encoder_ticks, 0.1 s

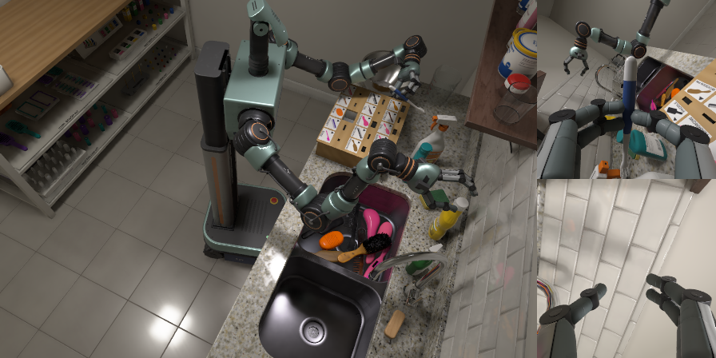R joints 60 32 105 17 -89 -9, 662 -436 1363, 94 -24 -24, 31 29 91, 54, tips 0 -36 146, 12 35 147, -12 35 147. L joints 58 8 71 94 -109 -20, 580 74 1217, -18 -96 -22, -50 29 -82, 7, tips 0 14 129, 12 -10 130, -12 -9 130. Torso joints 687. Base. Camera 210 -1008 2193, -5 55 -84, 99 15 4
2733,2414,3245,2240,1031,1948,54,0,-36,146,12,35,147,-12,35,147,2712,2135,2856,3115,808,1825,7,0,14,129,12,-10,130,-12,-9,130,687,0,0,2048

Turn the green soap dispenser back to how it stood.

2729,2423,3244,2249,1037,1952,54,0,-36,146,12,35,147,-12,34,147,2712,2131,2857,3110,809,1826,0,0,-1,117,12,0,126,-12,1,125,687,-3,20,2097
